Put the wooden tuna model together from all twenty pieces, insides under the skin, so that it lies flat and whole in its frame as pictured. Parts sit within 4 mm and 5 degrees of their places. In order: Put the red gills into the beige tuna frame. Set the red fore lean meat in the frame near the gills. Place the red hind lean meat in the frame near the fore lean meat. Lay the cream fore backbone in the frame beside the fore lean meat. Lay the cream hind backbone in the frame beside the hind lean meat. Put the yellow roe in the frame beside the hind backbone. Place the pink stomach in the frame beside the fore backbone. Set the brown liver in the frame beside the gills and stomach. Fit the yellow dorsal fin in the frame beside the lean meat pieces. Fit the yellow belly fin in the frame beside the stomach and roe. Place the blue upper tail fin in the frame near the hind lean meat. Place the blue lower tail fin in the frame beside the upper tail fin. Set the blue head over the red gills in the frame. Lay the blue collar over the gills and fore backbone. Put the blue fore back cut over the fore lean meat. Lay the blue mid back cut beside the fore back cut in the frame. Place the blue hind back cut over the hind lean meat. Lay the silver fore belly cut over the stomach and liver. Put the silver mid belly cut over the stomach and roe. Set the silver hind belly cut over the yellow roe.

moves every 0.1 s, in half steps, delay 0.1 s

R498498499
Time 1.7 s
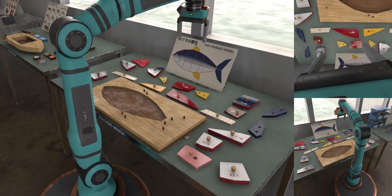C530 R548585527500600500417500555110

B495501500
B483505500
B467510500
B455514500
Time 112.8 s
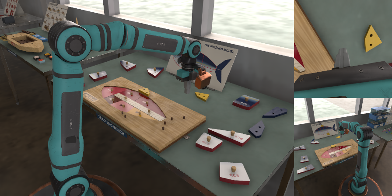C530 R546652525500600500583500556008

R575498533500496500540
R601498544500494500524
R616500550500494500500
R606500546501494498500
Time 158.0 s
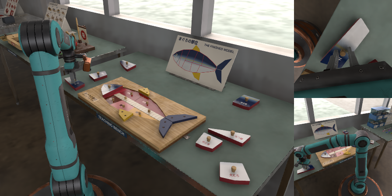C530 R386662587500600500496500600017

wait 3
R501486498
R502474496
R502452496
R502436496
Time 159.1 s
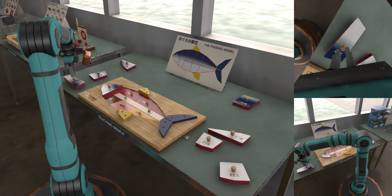C530 R387650586500600500493500600011

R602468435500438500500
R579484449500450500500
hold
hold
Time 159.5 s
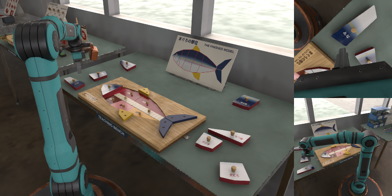C530 R401644578500600500466500594000

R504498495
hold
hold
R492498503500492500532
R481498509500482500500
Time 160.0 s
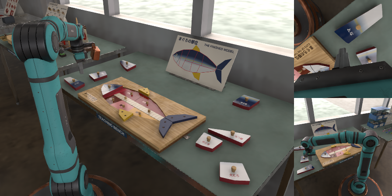C530 R403644576500600500461500592000

R460506522500462500500
R440514533500446500500
R427528543500432500500
R424536545500430500500
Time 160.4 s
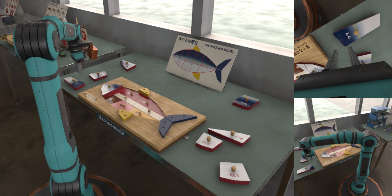C530 R398645579500600500447500585032

R436538538502440501500
R452534525502456501500
R473522512502474501500
hold
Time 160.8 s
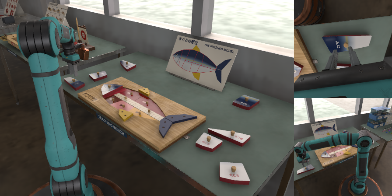C530 R387651586500600500422500562032

hold
hold
hold
R501512498499500502500
R501526498
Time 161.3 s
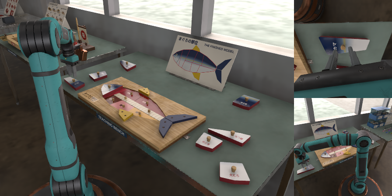C530 R386652587500600500418500558032

R501540498
R499544497
R499536497
R499526497
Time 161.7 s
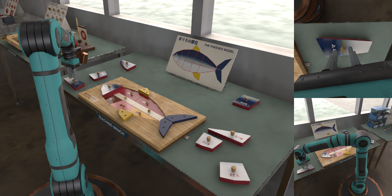C530 R386658587500600500418500558032

hold
R501504498
hold
R501498498500500500468
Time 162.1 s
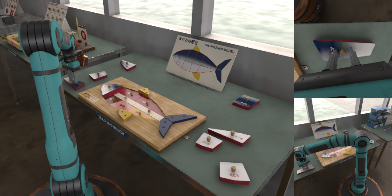C530 R385661587499600500418500558032

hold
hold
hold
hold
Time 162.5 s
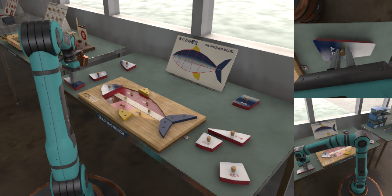C530 R386661587500600500418500558015

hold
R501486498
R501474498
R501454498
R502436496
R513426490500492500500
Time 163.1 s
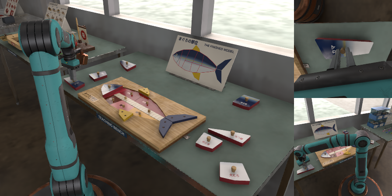C530 R386658587499600500418500558016

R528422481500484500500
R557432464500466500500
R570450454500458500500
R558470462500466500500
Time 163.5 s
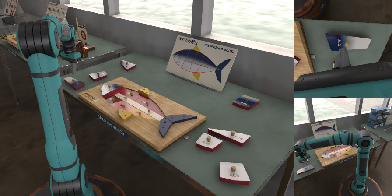C530 R390647584499600500413500549000

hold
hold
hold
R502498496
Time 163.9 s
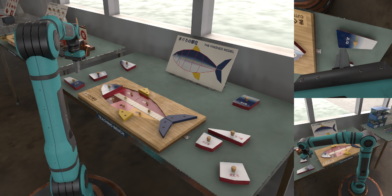C530 R396644581499600500408500538000

R501498498500500500532
R495502502
R486510507500498500500
R469520517500496500500
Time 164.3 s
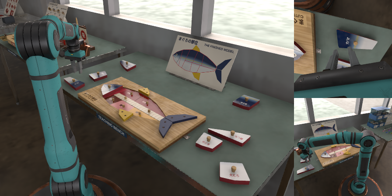C530 R396645581500600499408500538032

R451532527502494501500
R445536531503494499500
R451536527
R466526518
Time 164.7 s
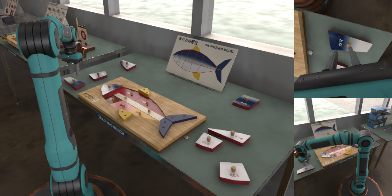C530 R389650585500600500407500536032

R482514507500498500500
R492504503
hold
hold
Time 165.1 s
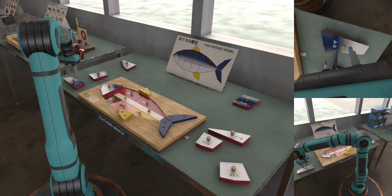C530 R386652587500600500406500535032

hold
R501500498
R502512496
R502526496
R502538496
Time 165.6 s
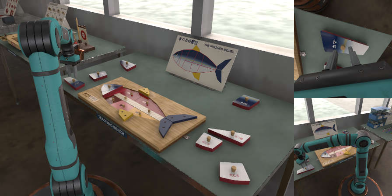C530 R386654587500600500406500535032

R501542498
R499536497
R499526497
hold
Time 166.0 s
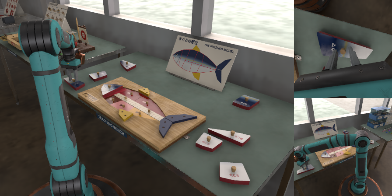C530 R386660587500600500406500535032

R501504498502500501500
hold
R501498498502500501468
hold
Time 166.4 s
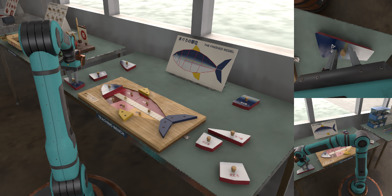C530 R386661587500600500406500535027

R501496498500500500500
hold
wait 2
R499486497
R499474497
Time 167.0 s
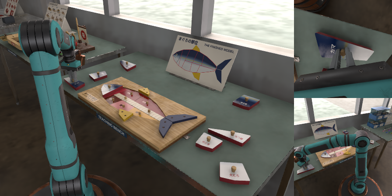C530 R386661587500600500406500535015

R499454497
R502438496
R513424490500494500500
R528420480500484500500
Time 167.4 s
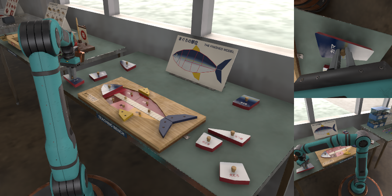C530 R386655587500600500406500535015

R557430464500466500500
R587448446500448500500
R617466426500430500500
R638480414500418500500
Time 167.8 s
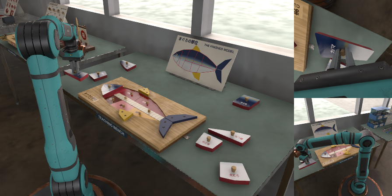C530 R395645582500600500401500516015

R648488405500412500500
R653494403500408500500
R654496401501406498500
R656496402499406497500
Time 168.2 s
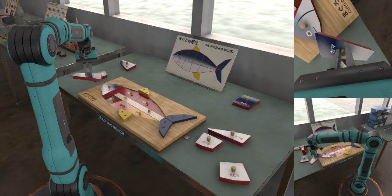C530 R417643568499600500405499470015

R657498400499406497500
R654498401499408497500
R645504408499414497500
R629512419499422497500
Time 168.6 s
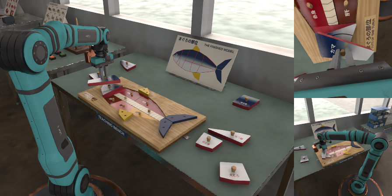C530 R441643553499600500432499427015

R600520436499440497500
R571526457498458499500
R540528474498476499500
R521524487
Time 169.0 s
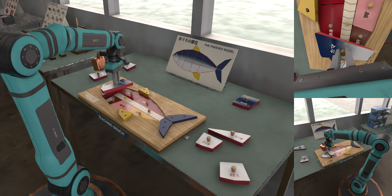C530 R457647543499600500458500409015

R507516494
hold
hold
hold
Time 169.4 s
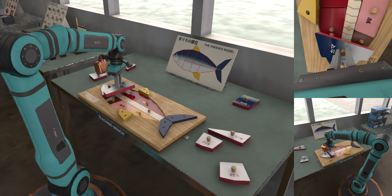C530 R458650542500600499461499408015

hold
R498500499
R497506501
R497510501503498499500
R499510502
R500508500
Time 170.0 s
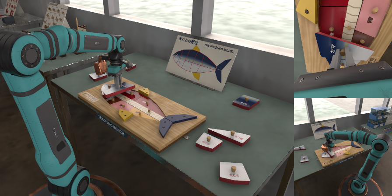C530 R458651543500600500461500408015

R499506497500500500500
R499506497
R499506497
R499508497
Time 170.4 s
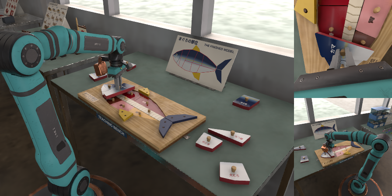C530 R458652542500600500462500408015

R501508498
R501508498
R498508499
R498508499
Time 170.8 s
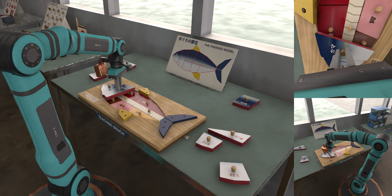C530 R458654542500600500462500408015

R495506502
R494504504
R494502504
R494502504
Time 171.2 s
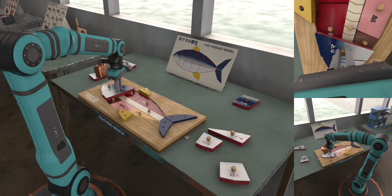C530 R458655543500600500462500408015

R497502503
R497502501
hold
hold
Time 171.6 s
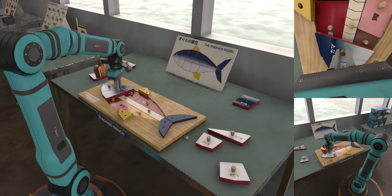C530 R457656544500600500462500408015

R501500498500500500517
hold
hold
hold
R498488499
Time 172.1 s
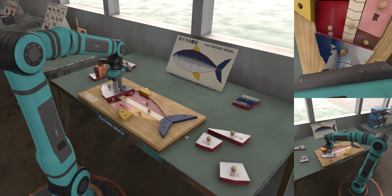C530 R457656544500600500462500408032

R498472499
R505460498
R518454495
R546460489500502500500
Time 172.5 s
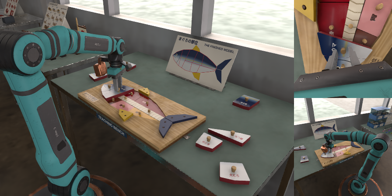C530 R458653544500600500462500408032

R578468486500504500500
R613478481500506500500
R641486476500508500500
R660492473500508500500
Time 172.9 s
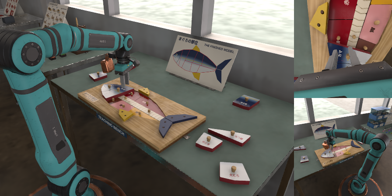C530 R470648542499600500460500408032

R669496471501508498500
R674498471501508498500
R676498472499508497500
R676498472499510497500
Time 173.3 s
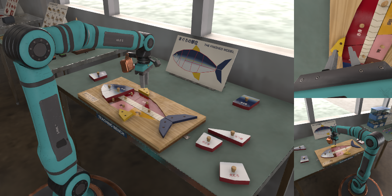C530 R496647538499600500456500410032

R676498472499510497500
R674500471499510497500
R674500471499508497500
R673500473499508497500
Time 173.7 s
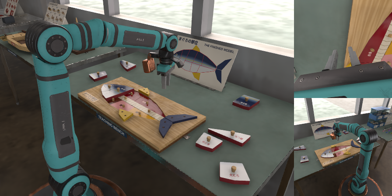C530 R523647534499600500451500413032

R673500473501508498500
R673498473501508498500
R673498473500508500500
R673498473498508499500
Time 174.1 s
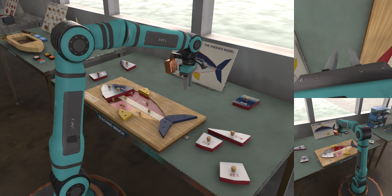C530 R550647530499600501448500415032

R673500473499508497500
R673500473499508497500
R671498472499508497500
R673500473499510497500
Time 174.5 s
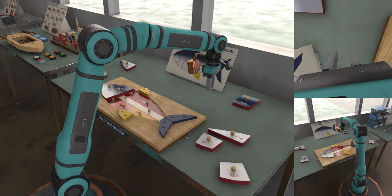C530 R577647525499600500444500417032

R671506472
R664514473501508498500
R652520476501508498500
R624522480
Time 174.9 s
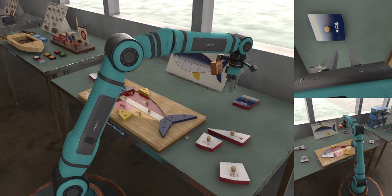C530 R604649521499600500440500420032

R591522485
R557516490498502499500
hold
hold
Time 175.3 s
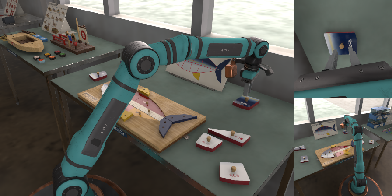C530 R619652519499600500438500421032

hold
hold
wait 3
R495496502
hold
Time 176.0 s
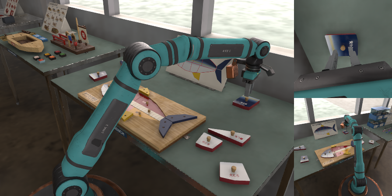C530 R620653519499600500438499421032

hold
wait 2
R498510499
R498524499
R498538499
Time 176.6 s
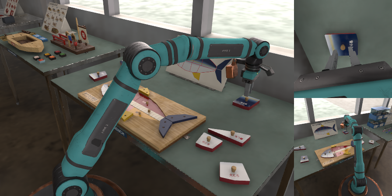C530 R619653519499600500438499421032

R497542501501500498500
R497536501
R497526501
R498512499
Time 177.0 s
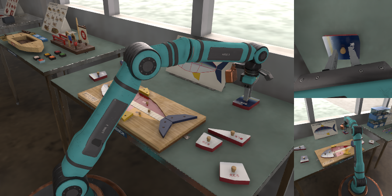C530 R619659519500600500438500421032

hold
hold
R498498499500500500468
hold
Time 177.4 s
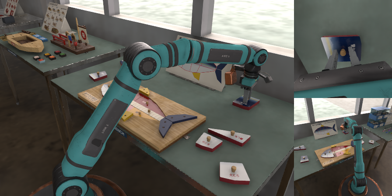C530 R619661519500600500438500421032

hold
hold
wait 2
R496486498
R496474498
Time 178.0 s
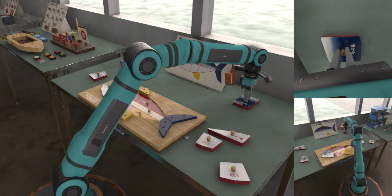C530 R619661519500600500438500421015

R496452498
R496436500500502500500
R484422502500510500500
R468418504500520500500
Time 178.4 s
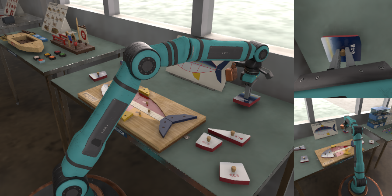C530 R619655519500600500438500422015

R436428507500538500500
R406444510500558500500
R374466515500578500500
R351478516500594500500
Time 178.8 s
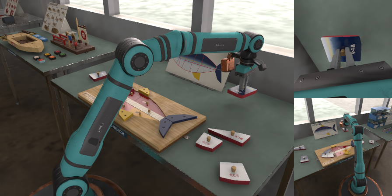C530 R610645520500600500423500437015

R336488516500602500500
R332492516500606500500
R330496516500608500500
R331496518502608501500
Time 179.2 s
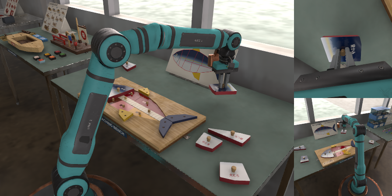C530 R585643523500600500401500486015

R331496518502608501500
R331496518500608500500
R329496517500608500500
R330496516500608500500
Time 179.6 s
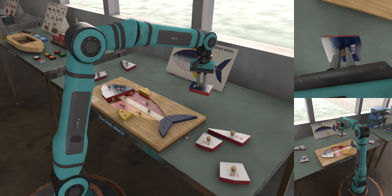C530 R559644526500600500410500543015

R329496517500608500500
R332496516500608500500
R331496518500608500500
R331496518500608500500
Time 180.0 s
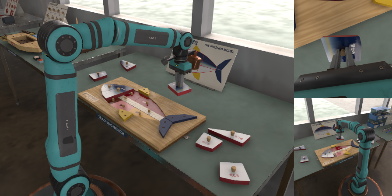C530 R530643529500600500455500589015

R331496518502608501500
R332496516502608501500
R332496516502608501500
R333498517500606500500
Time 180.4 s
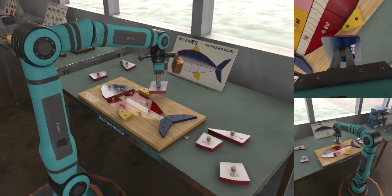C530 R504643532501600500512500599015

R343504515499600502500
R361512514499590502500
R393520510501570503500
R424524509501548503500
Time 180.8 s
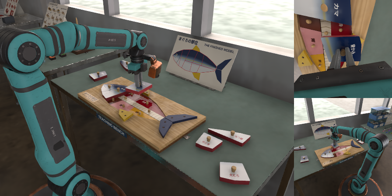C530 R483645534501600500554500584015

R456526505501528503500
R480522502
R492514499
hold
